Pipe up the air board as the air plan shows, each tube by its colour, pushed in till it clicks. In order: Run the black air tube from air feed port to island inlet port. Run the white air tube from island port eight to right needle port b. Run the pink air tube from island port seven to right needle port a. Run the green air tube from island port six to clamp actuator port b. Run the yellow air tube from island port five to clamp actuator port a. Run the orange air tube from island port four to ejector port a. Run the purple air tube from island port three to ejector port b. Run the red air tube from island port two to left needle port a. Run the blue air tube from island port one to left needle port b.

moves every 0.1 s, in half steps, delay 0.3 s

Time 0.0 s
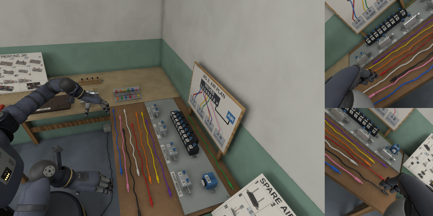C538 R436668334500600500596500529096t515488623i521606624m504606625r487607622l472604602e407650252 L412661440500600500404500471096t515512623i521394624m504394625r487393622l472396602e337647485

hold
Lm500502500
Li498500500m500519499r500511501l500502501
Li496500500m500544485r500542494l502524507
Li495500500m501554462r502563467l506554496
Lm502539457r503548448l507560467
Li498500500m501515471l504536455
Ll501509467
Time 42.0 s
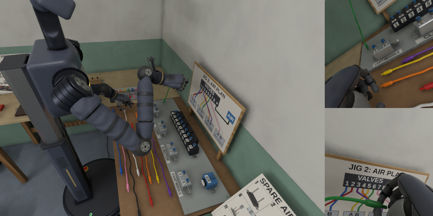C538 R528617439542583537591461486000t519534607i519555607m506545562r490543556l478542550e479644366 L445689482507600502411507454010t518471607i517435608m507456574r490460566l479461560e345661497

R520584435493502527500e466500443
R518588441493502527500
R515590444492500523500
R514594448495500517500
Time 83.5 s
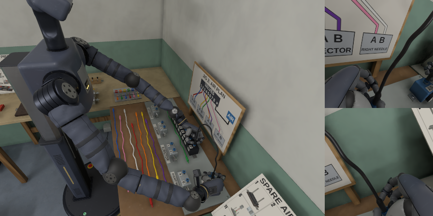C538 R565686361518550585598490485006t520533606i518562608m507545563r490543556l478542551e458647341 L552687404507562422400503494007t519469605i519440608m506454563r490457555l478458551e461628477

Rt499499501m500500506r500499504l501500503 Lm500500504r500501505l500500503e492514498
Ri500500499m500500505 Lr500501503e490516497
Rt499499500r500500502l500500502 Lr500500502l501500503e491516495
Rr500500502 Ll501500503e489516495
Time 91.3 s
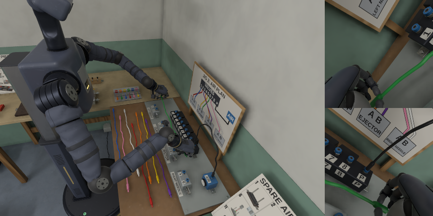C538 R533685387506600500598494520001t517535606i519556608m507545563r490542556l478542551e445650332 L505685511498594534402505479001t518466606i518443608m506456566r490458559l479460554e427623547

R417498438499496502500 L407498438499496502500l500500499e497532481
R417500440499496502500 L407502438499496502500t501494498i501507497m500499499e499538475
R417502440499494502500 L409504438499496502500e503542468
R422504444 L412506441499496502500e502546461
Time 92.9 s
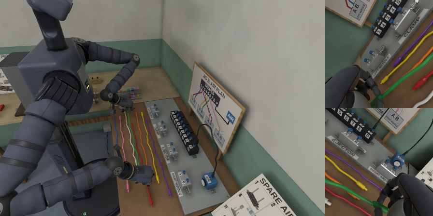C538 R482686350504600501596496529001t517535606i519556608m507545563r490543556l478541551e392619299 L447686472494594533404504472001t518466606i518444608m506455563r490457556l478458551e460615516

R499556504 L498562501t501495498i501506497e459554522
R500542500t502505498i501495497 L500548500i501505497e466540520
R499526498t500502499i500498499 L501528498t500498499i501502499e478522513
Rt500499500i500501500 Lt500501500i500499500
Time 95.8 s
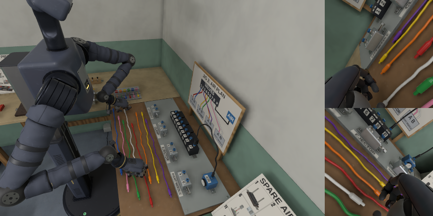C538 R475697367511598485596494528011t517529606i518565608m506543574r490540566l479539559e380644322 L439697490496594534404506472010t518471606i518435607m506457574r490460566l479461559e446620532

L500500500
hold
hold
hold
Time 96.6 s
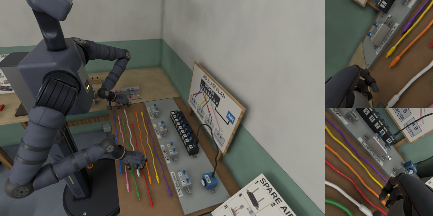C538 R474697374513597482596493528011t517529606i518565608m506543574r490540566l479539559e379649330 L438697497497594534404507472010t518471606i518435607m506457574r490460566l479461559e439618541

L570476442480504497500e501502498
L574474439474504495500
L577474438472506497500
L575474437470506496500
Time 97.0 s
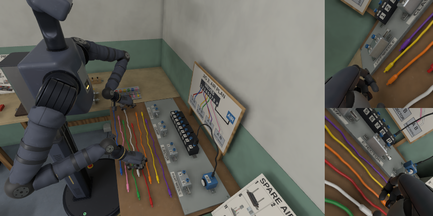C538 R474697374512597482596493528011t517529606i518565608m506543574r490540566l479539559e379649330 L449694488497595530404506472011t518472606i518434607m506457574r490460566l479461559e437621541

L575474437470506496500e518480495
L576474440468506495500e519478493
L578474442468504495500e518480495
L578474442468504495500e517484492
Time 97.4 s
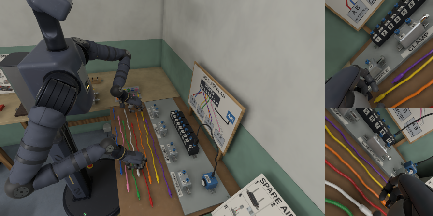C538 R474697374512597482596493528011t517529606i518565608m506543574r490540566l479539559e379649330 L465688474501599511403503475011t518472606i518434607m506457574r490460566l479461559e440617540

L579474445470506496500
L582476450470506496500
L585478455468506495500
L590478460468506495500e513492489
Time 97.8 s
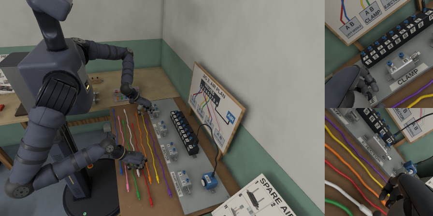C538 R474697374513597482596493528011t517529606i518565608m506543574r490540566l479539559e379649330 L482683460504599488402501478011t518472606i518434607m506457574r490460566l479461559e445613538

L595480472470504496500e513492491
L600482484470504496500e511496491
L601488496468506495500e508496492
L600492504468506495500e512496487
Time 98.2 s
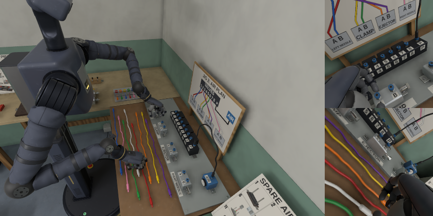C538 R474697374513597482596493528011t517529606i518565608m506543574r490540566l479539559e379649330 L501677449505594466401499483012t518472606i518434607m506457574r490460566l479461559e448612536

L599496494468504495500e522500471
L595502472470504496500e534504449
L583508448470504496500e542512430
L569514430470504496500e541514418
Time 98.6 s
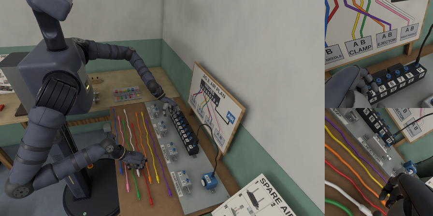C538 R474697374513597482596493528011t517529606i518565608m506543574r490540566l479539559e379649330 L523674447506583445401498487012t518472606i518434607m506457574r490460566l479461559e451610533

L555520418472504495500e543512404
L546522413476502496500
L538524415482502497500
L532526420488502499500
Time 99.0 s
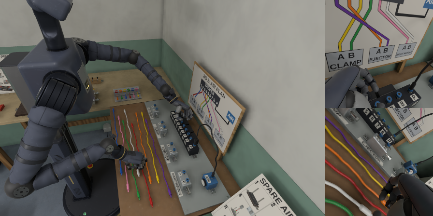C538 R474697374512597482596493528011t517529606i518565608m506543574r490540566l479539559e379649330 L541674436505568427400498491012t518472606i518434607m506457574r490460566l479461559e460611519

L525528432494500498500
L516528442e496530416
L507526458500498500500e490534437
L502522471
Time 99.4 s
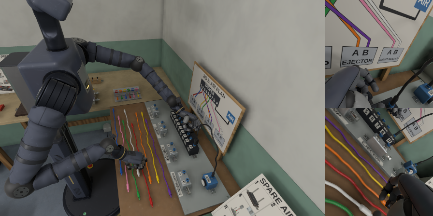C538 R474697374513597481596493528011t517529606i518565608m506543574r490540566l479539559e379649330 L550678417505557418400500494012t518472606i518434607m506457574r490460566l479461559e467612495

L500512485
hold
hold
hold
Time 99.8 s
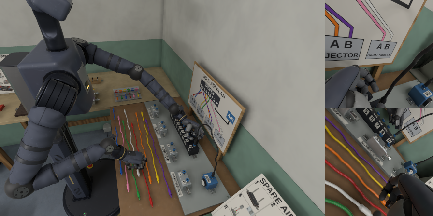C538 R474697374513597482596493528011t517529606i518565608m506543574r490540566l479539559e379649330 L552683408505556417400500494012t518472606i518434607m506457574r490460566l479461559e466617480

hold
L498502499
hold
hold
hold
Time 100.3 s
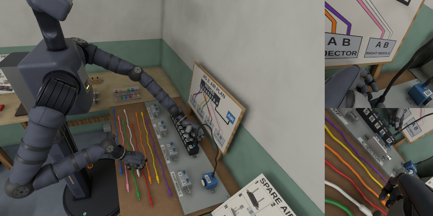C538 R474697374513597482596493528011t517529606i518565608m506543574r490540566l479539559e379649330 L552684407505556417400500493012t518472606i518434607m506457574r490460566l479461559e466618479

L500502494496502499500
L499504487494502500500t500496500i500504500
L499504489t500495500
L501500496498500499500i500504501
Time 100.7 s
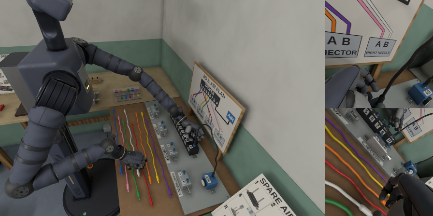C538 R474697374513597482596493528011t517529606i518565608m506543574r490540566l479539559e379649330 L552684407505556417400500494012t518472606i518434607m506457574r490460566l479461559e466618479

Li501504501
L500500500t500499500i501505500
Lt500498500i501506500
Lt500497500i500505500
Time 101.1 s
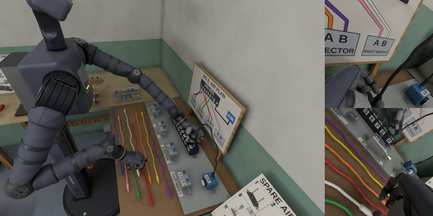C538 R474697374512597482596493528011t517529606i518565608m506543574r490540566l479539559e379649330 L552685405505553416400500494005t518467606i518438608m506457574r490460566l479461559e465620476

Lt500501499i500501499
Lt500499498i500503497m500500499r500500499l500500499
Lt501496497i501505496m500500497r500500497l500500497
Lt501494498l501500497
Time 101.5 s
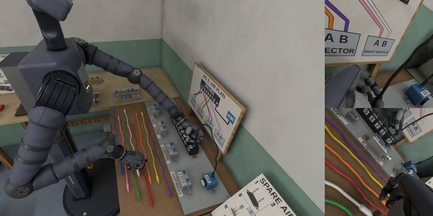C538 R474697374513597482596493528011t517529606i518565608m506543574r490540566l479539559e379649330 L552685405505553416400500494001t517466607i519443609m506457574r490460566l479461559e465620476

Li501506497m500500497r500500497l501499497
Lm500500497r500500497l501499497
Lm500500497
Lm500500497r500499497l500500498
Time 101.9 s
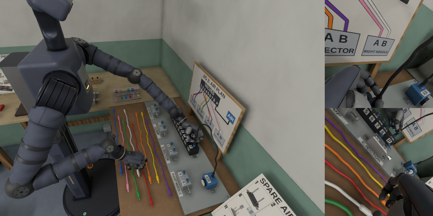C538 R474697374512597482596493528011t517529606i518565608m506543574r490540566l479539559e379649330 L552685405505553416400500494001t518466606i519443607m507457571r490460563l479461557e465620476

Lt501493497i502508496m500500497l500500498
L498500499504500501500t502487493i503514492m500500497r500499498l500499499e500502506
L499500498506500500500t502481489i504518488r500499498l500499499
Lm500499498l500499499
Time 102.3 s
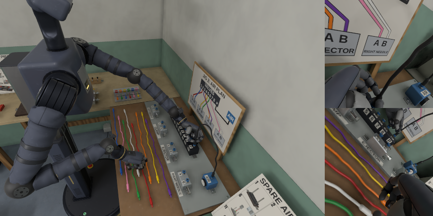C538 R474697374512597482596493528011t517529606i518565608m506543574r490540566l479539559e379649330 L552685405505553416400500494001t518466606i518443608m507457567r490459559l479460554e465620476

Li504519488m500499498r500499498l500499499
L498500499i504519487l500499499
Lm500499499r500499499
hold
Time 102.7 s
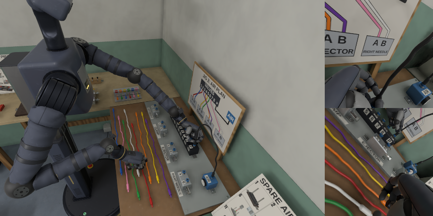C538 R474697374513597482596493528011t517529606i518565608m506543574r490540566l479539559e379649330 L552685405505556417400500494001t517465606i518443608m507456565r490458558l478459552e465620476

hold
L496504499502500501500
L496508501
L496512501502500501500
L496516501
L494520500
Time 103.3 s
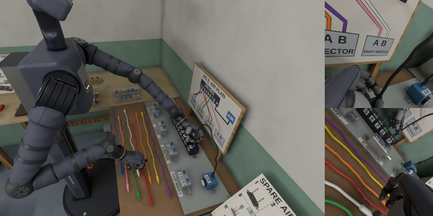C538 R474697374512597482596493528011t517529606i518565608m506543574r490540566l479539559e379649330 L552685405505556417400500494001t518465606i519443608m507455563r490457556l478458551e465620477

L493522502
L495522503
hold
hold
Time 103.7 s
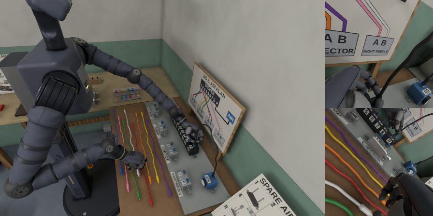C538 R474697374513597482596493528011t517529606i518565608m506543574r490540566l479539559e379649330 L552685405505556417400501494001t519465606i519443608m507455563r490457556l478458551e465620476

L496508501502500499500e496510514
L498496499501500496500e498510522
L498494499e500506516
L498494499e500502506
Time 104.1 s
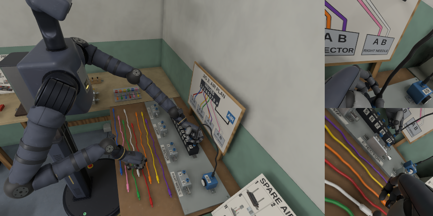C538 R473697374513597482596493528011t517529606i518565608m506543574r490540566l479539559e379649330 L552685405505556417400501494001t519464605i519443608m507455563r490457556l478458551e464621475

Lt502484491i504518488e499500502
Li503517488
Lt502487493i503515490m500500499r499499499l500500499
Lt503485491i504517488
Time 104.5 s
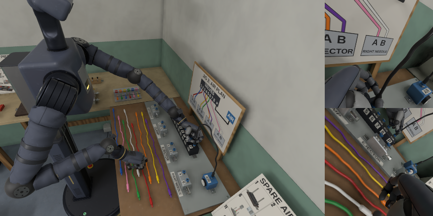C538 R474697374512598482596493528011t517529606i518565608m506543574r490540566l479539559e379649330 L552685405506556418400502494000t518464606i519443609m507455563r490457556l478458551e464622479

L499504502t502488494i503514491
L498512501t501492496i502510494
L498514501t501491495i502511493
L498514501t501493497i502509495
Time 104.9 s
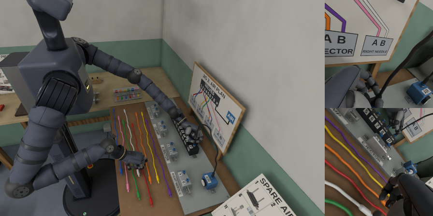C538 R474697374512597482596493528011t517529606i518565608m506543574r490540566l479539559e379649330 L552685405506556417400502494000t518464606i519443609m507455562r490457556l478458550e464622478

L498508501t500497499i501504498
L498504499t500501500i500499500
L498502499t499503501i499498500e498506508
Lt499505502i499496500e498508506
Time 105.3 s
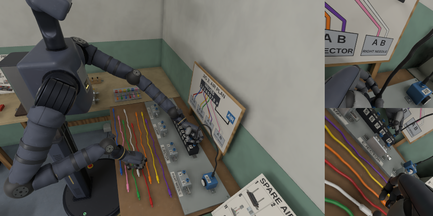C538 R474697374513597482596493528011t517529606i518565608m506543574r490540566l479539559e379649330 L552685405506556417400503494001t519464605i518443608m507455562r489457555l478458550e463623476

Lt499504501
Lt500501499i500497500
Lt500499499i500497500m500501503r500501502l500501501
L501498504t500501500i500496500m500502507r501503504l500501503
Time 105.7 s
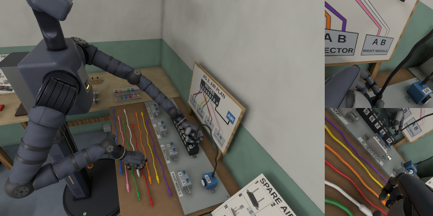C538 R474697374512597482596493528011t517529606i518565608m506543574r490540566l479539559e379649330 L551685405506556418400502494005t518468606i518440609m507455562r489457555l478458550e463623478

L500484523t500502501m500501508r500501505l501502506
L496470545i500499499m500501507r500501503l501501504
L486464569502500501500m500500505r500501506l501502503
L471466583506500502500l501501503
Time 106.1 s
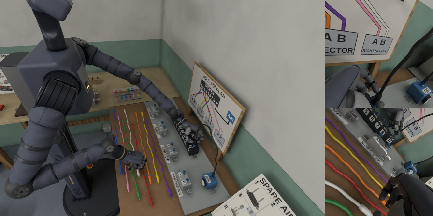C538 R474697374513597482596493528011t517529606i518565608m506543574r490540566l479539559e379649330 L551685405506556418400502494008t518469606i518436608m507456565r490458558l478459552e463623478

L463468591514498502500
L456474592520496503500t499500500m500500501r500500502
L449480590526496505500l500500501
L440484583530496504500l500500501
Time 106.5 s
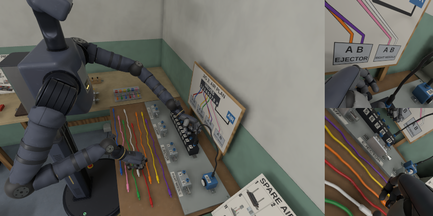C538 R474697374512598482596493528011t517529606i518565608m506543574r490540566l479539559e379649330 L548679418507558419400502494010t518471607i518435607m507457573r490460564l479461557e464618499

L425488569532496505500e485426564
L412494551531496506500e484430552
L402500525531496506500e490450530
L395508505532496505500e496464514
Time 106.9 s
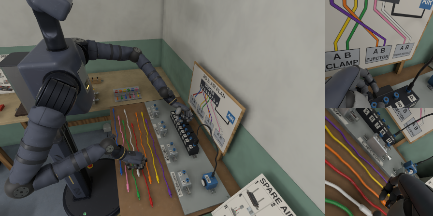C538 R474697374512598482596493528011t517529606i518565608m506543574r490540566l479539559e379649330 L538674438508572431401502490010t517471607i518435607m507457574r490460566l479461559e461604521

L394514502534496505500e502478501
R500502500 L397520512534494505500e506484493
L402522525532494505500e505486495
L405524536531496506500e501500498
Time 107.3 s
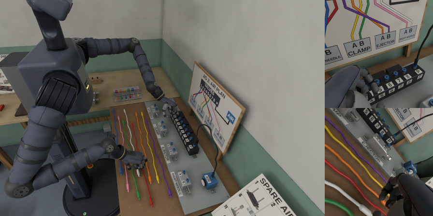C538 R474697374513597482596493528011t517529606i518565608m506543574r490540566l479539559e379649330 L520674445508584447401501486010t517471607i518435607m507457574r490460566l479461559e458594529

L411526546531496506500e491518512
L413528553532494505500e486534515
L416528558532494505500e480544520
L417528560532494505500e481542518
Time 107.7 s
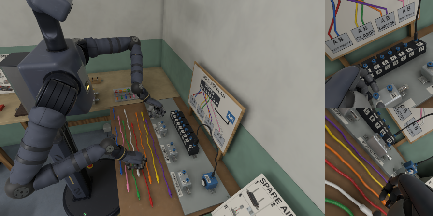C538 R474697374512598482596493528011t517529606i518565608m506543574r490540566l479539559e379649330 L496678451507595471402501482010t517471607i518435607m507457574r490460566l479461559e458592529

L421528562532494505500e476548518
L423528562532494505500e468558520
L423528564532494505500e466558520
R499500502 L423526564532494505500e475546510
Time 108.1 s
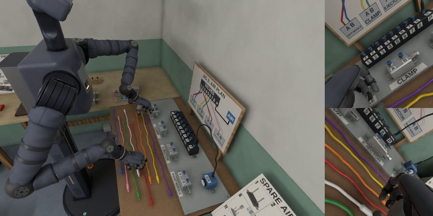C538 R474697374512597482596493528011t517529606i518565608m506543574r490540566l479539559e379649330 L477684464504600494403503478010t517471607i518435607m507457574r490460566l479461559e454600533

L423528564530494504500e470546511
L425528565528496505500e448554525
L429526562522496504500e423556539
L435522557516496502500e411548544
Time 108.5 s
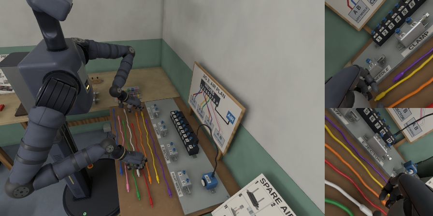C538 R474697374512597482596493528011t517529606i518565608m506543574r490540566l479539559e379649330 L462689476501599514403505475010t517471607i518435607m507457574r490460566l479461559e447611537

L443520549e414532541
L456516540504500501500e426516536
L475508522e455506521
Le484502506
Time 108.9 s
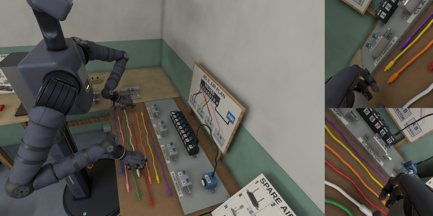C538 R474697375513597482596493528011t517529606i518565608m506543574r490540566l479539559e379649330 L444695492497595533404507472010t517471607i518435607m507457574r490460566l479461559e432622544

hold
R500500500
R500500500502500501500 L500502500
R498508499510500503500 L500510500500496500500
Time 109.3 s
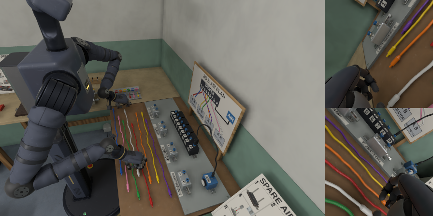C538 R474697375513597482596493528011t517529606i518565608m506543574r490540566l479539559e379649330 L438697497497594534404507472010t517471607i518435607m507457574r490460566l479461559e422624549

R499518496517500507500 L501518498500494500500e491516494
R501522496523500508500 L503522497499492502500e486522492
R503524497523500508500 L503524497499492502500e488522492
R501528496517500507500 L502528499500494500500
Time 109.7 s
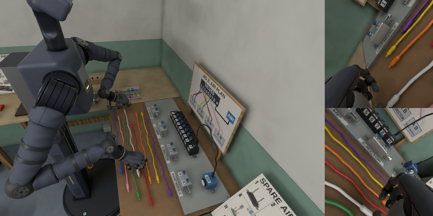C538 R474698375512598484596493528011t517529606i518565608m506543574r490540566l479539559e379649329 L438698497496594534404507471010t517471607i518435607m507457574r490460566l479461559e422625549

R501530496512500503500 L500532500500496500500
R501528498 L500530500
R498522499502500501500 L500524500
R499512502 L500514500
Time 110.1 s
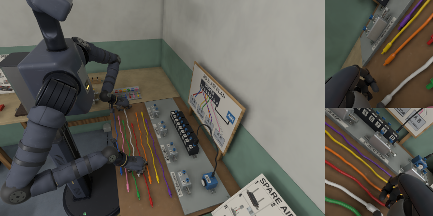C538 R474703374506600499596495527011t517529606i518565608m506543574r490540566l479539559e381646324 L439703497494594534406506466010t517471607i518435607m507457574r490460566l479461559e420629547

hold
hold
Rt500504500i500496500 Lt501496500i500504500
R500502500t500505500i500495500 Lt501495500i500505500
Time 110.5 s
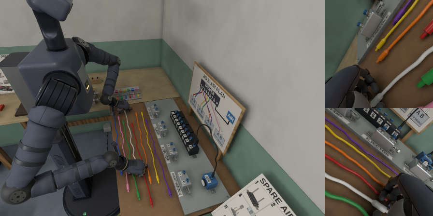C538 R474708374505600502596495527011t517529606i518565608m506543574r490540566l479539559e381646324 L439708497493594534406506465010t517471606i518435607m507457574r490460566l479461559e419632546

Ri500495500 Li500505500
Ri501495500 Li500505500
Ri501495500 Li501505500
Rt501502500i501495500 Lt500499500i501505500
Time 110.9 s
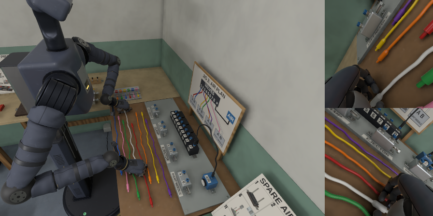C538 R474708374505600502596495527007t517531606i518562608m506543574r490540566l479539559e381646324 L439708497493594534406506465006t517468606i518438608m507457574r490460566l479461559e419631546

Rt500503500i500495500 Lt500501499i500501499
Rt500501500i500499500 Lt500498498i500502498m500500499r500500498l500499499
Rt500502499i500497498m500500499 Lt501495497i501504497m500500497r500500497l501500497
Rt501505497i501494496m500500497r500500498l500500498 Lt501496498i501503498r500500497l501499497
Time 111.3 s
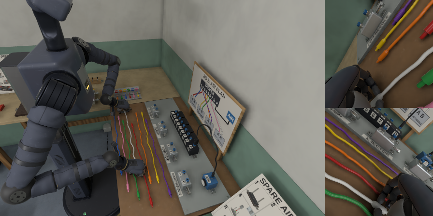C538 R473708374505600502596495527002t517533606i519557608m506543574r490540566l479539559e381646324 L439708497493594534406506465001t517466606i519443608m507457574r490460566l479461559e419631546

Ri501494497r500500497 Lt500498500i500503499m500500497r500500497
Rm500500497r500500497l500500497 Lt500499500m500500497r500500497l500500498
Rt500506497i501493497m500500497r500500497 Lm500500497r500500497l500500498
Rt501507497m500500497r500500497l501501498 Lm500500497r500499498l500499498
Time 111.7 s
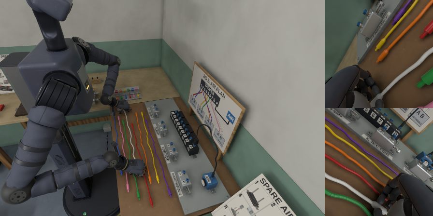C538 R474708374505600502596495527001t517534607i519556608m506543573r490540565l479539559e381646324 L439709497493594534406506465001t518465605i519443607m507457571r490460563l479461557e419631546

Ri502492496m500500497r500500497l501501498 Lm500499498
hold
R496500499i501493496m500500497r500501497l500500498 Li500502500l500500501
R492500498t500506497m500500497l500500498 Lm500500501
